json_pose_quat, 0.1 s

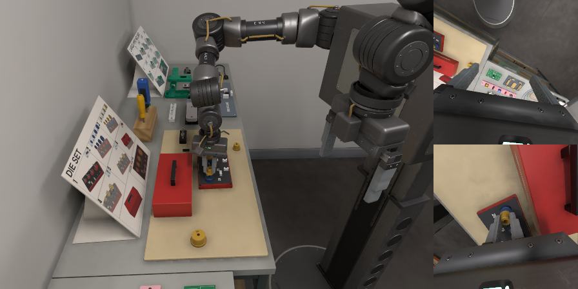R 474 -219 83, 0 1 -100, 90 -44 0, 18. L 371 230 422, 0 0 -100, 0 100 0, 110. Base. Camera 713 523 755, -27 -76 -59, -95 32 2
{"right": {"position": [0.474, -0.219, 0.083], "rotation": [0.002, -0.849, -0.528, -0.003], "gripper": 0.018}, "left": {"position": [0.371, 0.230, 0.422], "rotation": [0.000, -0.001, 1.000, 0.000], "gripper": 0.110}, "base": [0.000, 0.000, 0.000]}

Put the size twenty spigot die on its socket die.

{"right": {"position": [0.474, -0.219, 0.072], "gripper": 0.000}}
